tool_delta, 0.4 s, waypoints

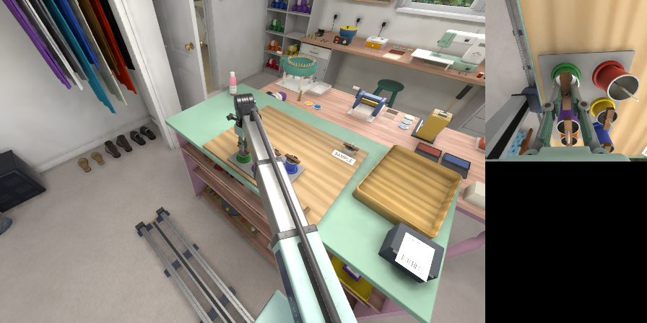R 6 619 667, 0 100 0, 70 0 72, 18. Base. Camera 724, 0 74 68, 100 0 0

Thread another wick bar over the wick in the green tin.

R500500522500500500492 B500500500
